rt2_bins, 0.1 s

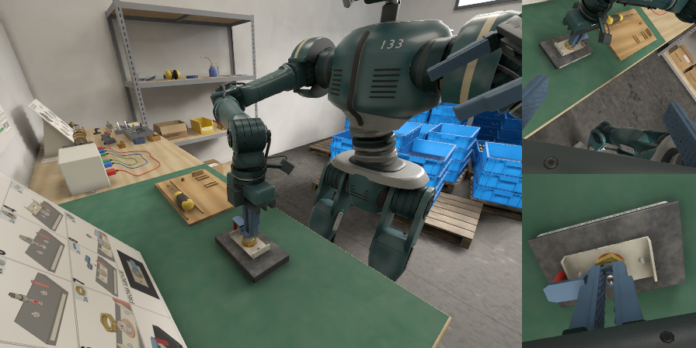R 476 -11 65, 1 -2 -100, 5 100 -2, 10. L 284 230 350, 34 -77 -55, -75 -57 34, 110. Base. Camera 716 337 388, -56 -72 -42, -78 63 -3

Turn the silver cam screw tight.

0 129 129 128 127 126 89 254 128 128 128 128 128 128 0 128 128 128
